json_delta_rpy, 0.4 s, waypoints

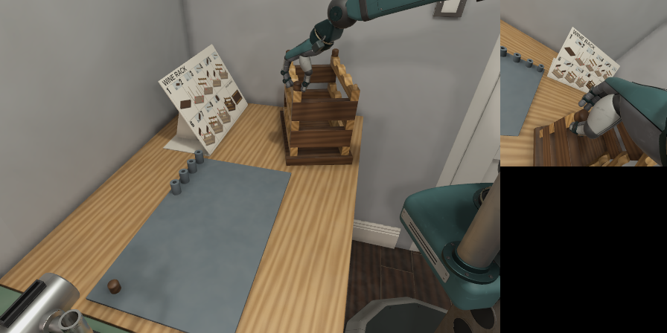R 483 388 1037, 0 0 -100, 75 66 0, 36, tips 15 21 124, 21 72 125, 4 72 125. Base. Camera -383 587 1403, 80 -5 -60, -9 -100 -3

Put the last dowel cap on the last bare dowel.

{"arm": {"position": {"x": 0.0, "y": 0.3, "z": 15.2}, "grip": 0.38, "thumb": {"thumb_x": 0.1, "thumb_y": -0.5, "thumb_z": 0.0}, "index": {"index_x": 0.0, "index_y": 0.7, "index_z": 0.1}, "middle": {"middle_x": 0.2, "middle_y": -0.2, "middle_z": -0.1}}}
